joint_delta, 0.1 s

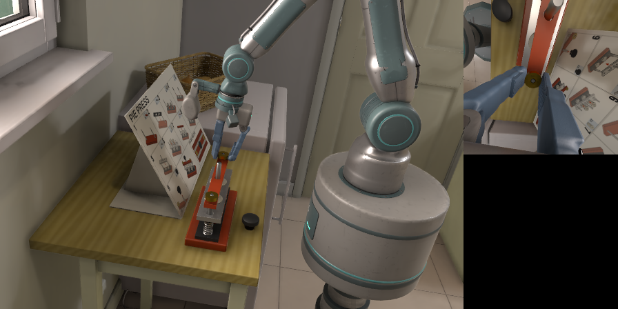R joints -4 15 131 -1 29 96, 440 24 144, 9 0 -100, 100 -3 9, 27. Torso joints 170. Base. Camera 348 1070 710, 5 -88 -47, -99 -11 11

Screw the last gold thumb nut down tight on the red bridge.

R493500500450506855492 B500500500
